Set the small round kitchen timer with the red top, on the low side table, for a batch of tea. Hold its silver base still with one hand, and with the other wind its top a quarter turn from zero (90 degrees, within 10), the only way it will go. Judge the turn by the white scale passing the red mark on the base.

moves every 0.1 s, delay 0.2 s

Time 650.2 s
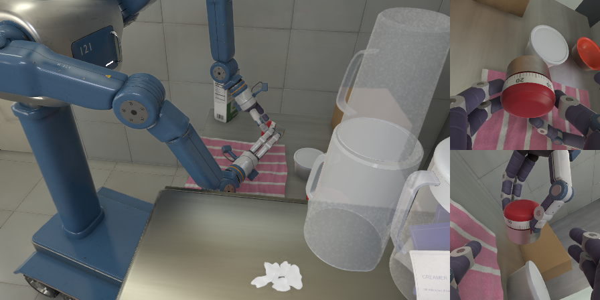C538 R533656460559496580533410471108t500437645i512562647m488562647e451589415 L535652476559573466491464407053t500539645i512468647m488470646e482530508

L492499491
hold
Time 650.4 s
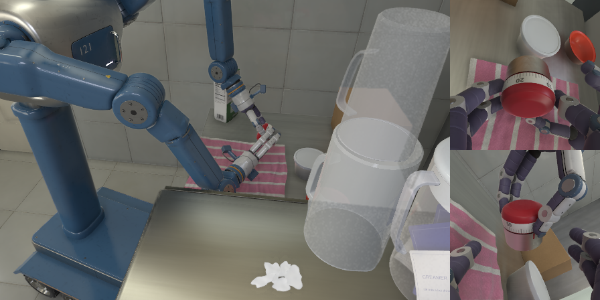C538 R533656459559496580533410471108t500437645i512562647m488562647e451589415 L532652472556574462491460409053t500539645i512468647m488470646e480529505

hold
hold
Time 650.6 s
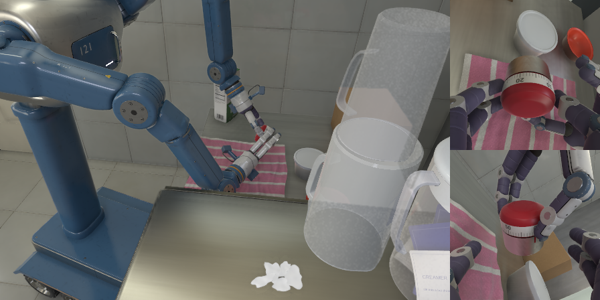C538 R533656459559496580533410471108t500437645i512562647m488562647e451589415 L532652471555574462492460409053t500539645i512468647m488470646e479529503

R499496507501500500500t500507500i500494500m500494500
R502495512501500501500t500513500i500488500m500488500
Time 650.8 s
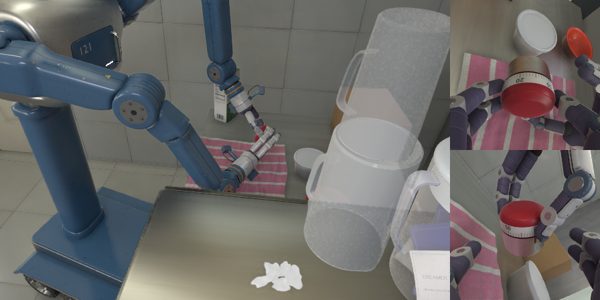C538 R533656459559496580533410471108t500437645i512562647m488562647e451589415 L531652470555574462492459409053t500539645i512468647m488470646e479529502

R503494515501501502500i500488500m500488500 L498499500
R502494515i500488500m500488500
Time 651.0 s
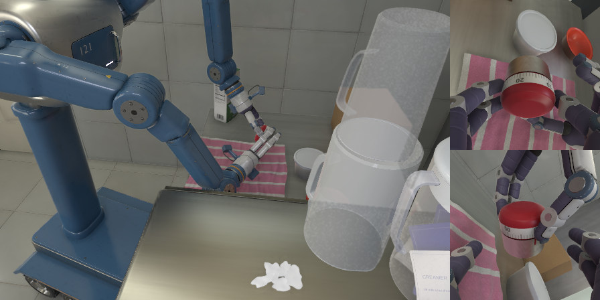C538 R533655460560495580533410470106t500438646i512561647m488561647e451589415 L531652470555574462491459409053t500539645i512468647m488470646e479529502

R501495511501500501500t500504500i500488500m500488500
R500496508t500504500i500488500m500488500
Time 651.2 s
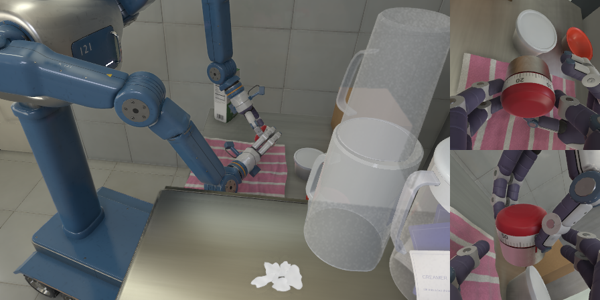C538 R535655464560496580534411470085t500448646i512551647m488551647e451589417 L531652470555574462491459409053t500539645i512468647m488470646e479529502

Rt500506500i500488500m500488500
Rt500508500i500488500m500488500
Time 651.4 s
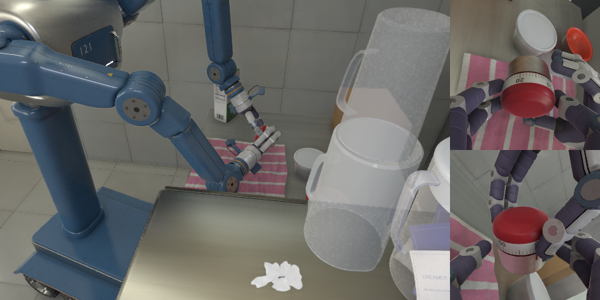C538 R536655465560496580535412469077t500450646i512544647m488544647e451589419 L531652470555574462491459409053t500539645i512468647m488470646e479529502

Rt500509500i500494500m500494500
Rt500509500i500499500m500499500
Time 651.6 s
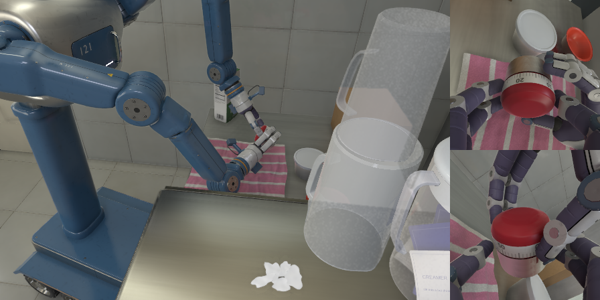C538 R536655466560496580535412469066t500453646i512537647m488537647e451590419 L531652470555574462491459409053t500539645i512468647m488470646e479529502

Rt500503500i500499500m500499500
Rt500511498i500489498m500489498
